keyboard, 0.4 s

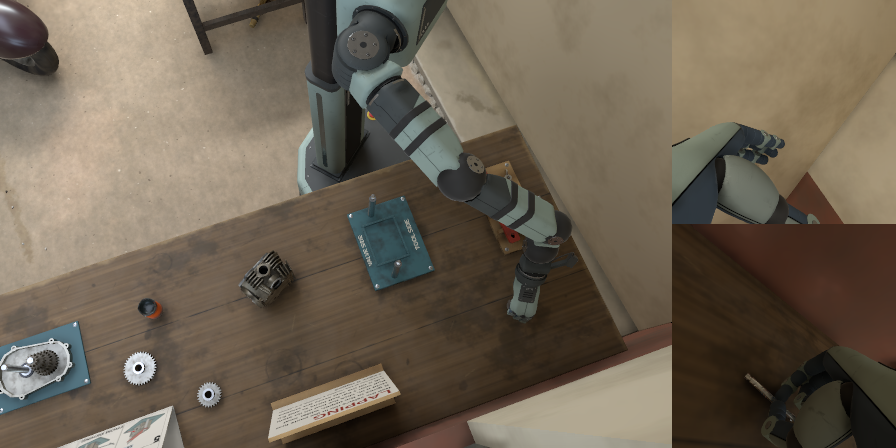R 393 1328 220, 0 100 0, -16 0 -99, 0, tips 14 31 90, 16 43 91, 6 37 60, -8 34 54. L 497 782 744, 23 15 -96, -97 -1 -24, 81, tips 13 10 103, 18 -89 104, 3 -89 105, -11 -90 102. Base. Camera 1335, -2 95 31, 100 2 0

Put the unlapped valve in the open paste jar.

R> r31 thumb 1 1 1 middle 0 0 -2 ring 0 0 -2
